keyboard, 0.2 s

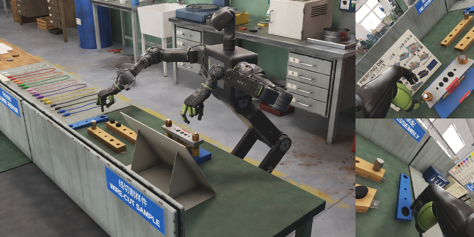R -435 881 2132, -26 96 -9, -92 -27 -30, 0, tips 21 44 80, 17 48 125, 6 44 74, -10 40 66, -23 38 60. L 46 729 1639, 0 100 0, 90 0 43, 42, tips 15 -18 125, 24 -75 126, 6 -76 125, -10 -40 66, -21 -39 60. Base. Camera 939, -1 41 91, 100 3 0

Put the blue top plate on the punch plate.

R> a1 f1 s2 L> d1 s1
